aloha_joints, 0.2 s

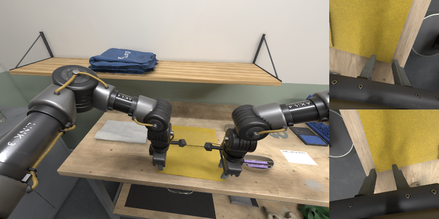R joints 109 25 -125 118 -59 -1 -90, 478 -203 200, 9 0 -100, 100 -2 9, 38. L joints 102 7 -112 104 -67 2 -85, 489 57 200, 8 0 -100, -100 3 -8, 38. Torso joints 764. Base. Head 6 34. Camera 138 9 731, 82 8 -57, 10 -100 0
[1.785, 0.114, -1.961, 1.810, -1.174, 0.037, -1.490, 0.35, 1.908, 0.443, -2.182, 2.059, -1.028, -0.025, -1.579, 0.34, 0.764, 0.000, 0.000, 0.000, 0.098, 0.602]

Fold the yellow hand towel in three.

[1.770, 0.112, -1.968, 1.808, -1.168, 0.023, -1.490, 0.35, 1.890, 0.442, -2.187, 2.056, -1.022, -0.044, -1.582, 0.34, 0.764, 0.000, 0.000, 0.000, 0.098, 0.602]
